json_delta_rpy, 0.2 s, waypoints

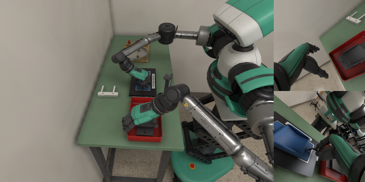R 470 -43 71, -11 7 -99, -99 2 11, 0, tips 15 38 124, 25 52 126, 6 54 125, -10 43 56, -22 42 51. L 464 278 169, 0 1 -100, -100 1 0, 96, tips 15 10 124, 21 -102 125, 4 -104 125, -12 -104 121, -28 -102 104. Base. Camera 448 622 695, 6 -70 -71, -100 -7 -2

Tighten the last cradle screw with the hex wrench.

{"right": {"position": {"x": -1.1, "y": -0.5, "z": -0.4}, "rotation": {"roll": 0.0, "pitch": 0.0, "yaw": 1.5}, "thumb": {"thumb_x": 2.6, "thumb_y": 16.0, "thumb_z": -6.0}, "index": {"index_x": -3.0, "index_y": -9.8, "index_z": -4.0}, "middle": {"middle_x": -0.9, "middle_y": -7.3, "middle_z": -4.1}, "ring": {"ring_x": -0.1, "ring_y": 0.1, "ring_z": -0.5}, "little": {"little_x": 0.4, "little_y": 0.1, "little_z": 0.7}}, "left": {"position": {"x": -0.1, "y": 0.3, "z": -0.1}, "thumb": {"thumb_x": 0.1, "thumb_y": 1.0, "thumb_z": 0.1}, "index": {"index_x": -0.1, "index_y": -1.0, "index_z": 0.2}, "middle": {"middle_x": 0.0, "middle_y": 0.5, "middle_z": 0.2}, "ring": {"ring_x": 0.0, "ring_y": 0.3, "ring_z": 0.0}, "little": {"little_x": -0.3, "little_y": -1.6, "little_z": -0.4}}, "base": {"forward": 0.1, "left": 0.0, "turn_left": 0.0}}
